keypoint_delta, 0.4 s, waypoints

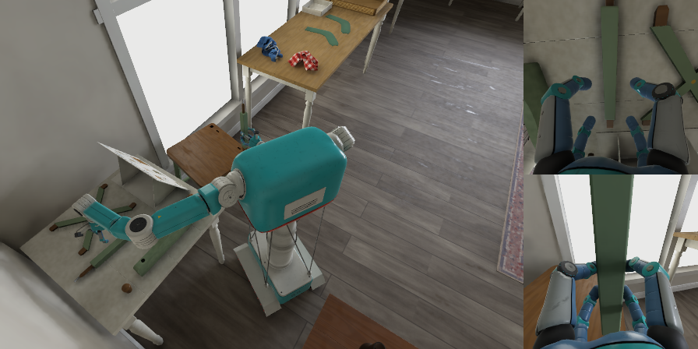R -93 1218 1272, -70 0 72, 50 71 50, 41, tips 0 -27 122, 28 0 122, 0 28 123, -27 0 122. L -666 1168 601, -1 100 1, -99 -1 -14, 73, tips 0 44 124, 43 0 123, 0 -43 123, -43 0 123. Base. Camera 1302, 1 78 62, 100 -1 0

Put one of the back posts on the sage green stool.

R502524504509510509495489495t500525487i462503475m500460474r538503474 L500500500505500500496500499t500500500i500500500m500500500r500500500 B500500500
